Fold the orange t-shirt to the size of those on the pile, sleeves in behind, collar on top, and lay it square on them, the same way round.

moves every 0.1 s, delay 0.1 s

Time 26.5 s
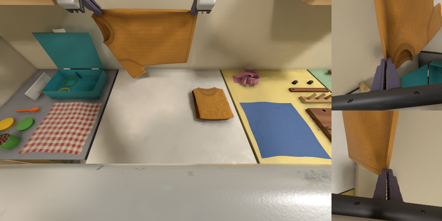C557 R525538394500564577500423564003e574484286 L428537395501564576500576436004e392492276 E500557

R500513512 L500512512
R501513508e499511508 L500513508
R500513502e504512507 L500514502
R500514497 L500514497e493510501
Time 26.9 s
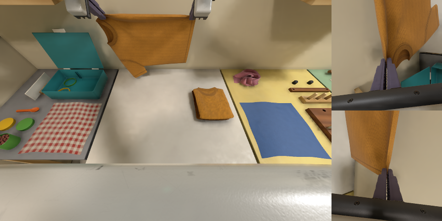C557 R525543399500564577500423564003e573489290 L428543399501564576500576436004e394495280 E500557

R500513492 L500513492e489510498
R500513489 L499513489
R500511486499500500500 L500511486
R501510484 L500510485499500500500
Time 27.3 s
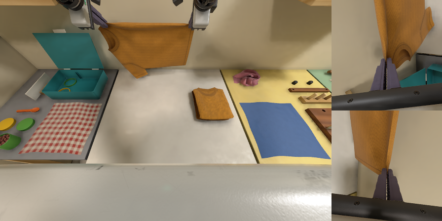C557 R525550395500564577500423564003e575491290 L428550396501564577500577436004e391499279 E500557

R501510482498501500500 L500510482498500500500
R500510480e510502497 L499510480498500500500
R499509478498500500500e514505498 L499509478e486509490
R500509476e513502496 L500508476499500500500
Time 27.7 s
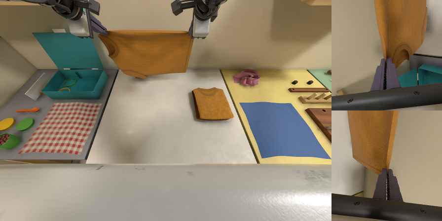C557 R525554387501566575501425566003e579490289 L428554387501566575500575434004e386499276 E500557

R500507475499500500500 L500507475498500500500
R500505476499500500500 L499506476
R500504479 L499504479
R500503483499500500500 L500504483499500500500
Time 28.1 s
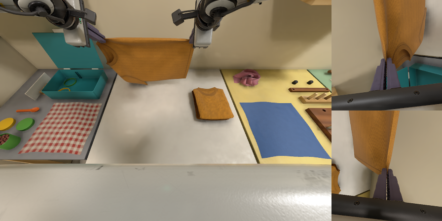C557 R525557376500567574501426567003e584489286 L428557377501567574499574433004e380502270 E500557

R500502489 L500503489
R500502494499500499500 L500501494
R500501497 L500500497
hold
